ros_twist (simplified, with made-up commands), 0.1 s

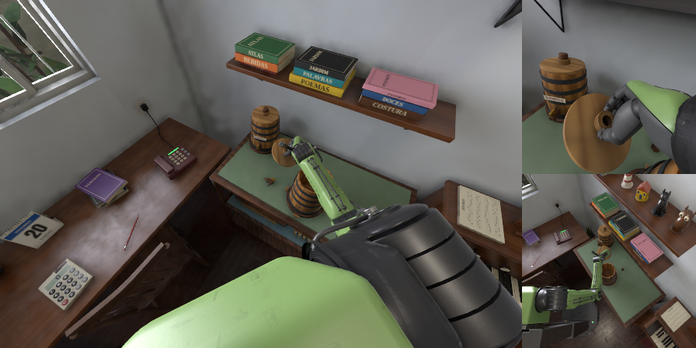R 571 -379 1003, 39 17 -91, 58 -81 10, 31, tips 17 21 124, 24 68 125, 5 66 125, -10 43 56. Base. Camera 115 -29 1663, 50 -22 -84, -41 -91 0

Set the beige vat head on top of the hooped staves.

twist: {linear: {x: -0.058, y: -0.072, z: 0.155}, angular: {x: -0.04, y: 0.05, z: -0.39}}
gripper: {position: 0.016}
thumb: {thumb_x: -0.019, thumb_y: 0.002, thumb_z: 0.001}
index: {index_x: 0.000, index_y: 0.000, index_z: 0.000}
middle: {middle_x: 0.000, middle_y: 0.000, middle_z: 0.000}
ring: {ring_x: 0.000, ring_y: 0.000, ring_z: 0.000}
cmd_vel: {linear: {x: 0.000, y: 0.000}, angular: {z: 0.00}}
